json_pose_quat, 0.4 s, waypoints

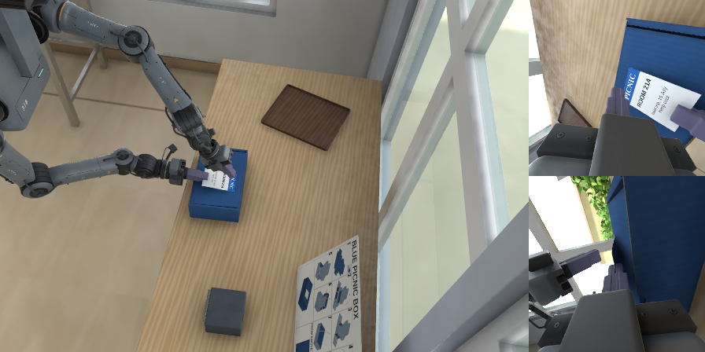R 590 -28 880, 99 -1 -14, -14 0 -99, 0. L 685 -30 921, 50 -1 -87, -87 1 -50, 0. Base. Camera 821 -1009 2324, -1 57 -82, 100 8 4
{"right": {"position": [0.590, -0.028, 0.880], "rotation": [0.461, -0.531, 0.536, -0.467], "gripper": 0.000}, "left": {"position": [0.685, -0.030, 0.921], "rotation": [0.181, -0.678, 0.688, -0.184], "gripper": 0.000}, "base": [0.000, 0.000, 0.000]}

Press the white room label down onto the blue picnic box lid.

{"right": {"position": [0.589, -0.028, 0.877]}, "left": {"position": [0.682, -0.031, 0.887]}}
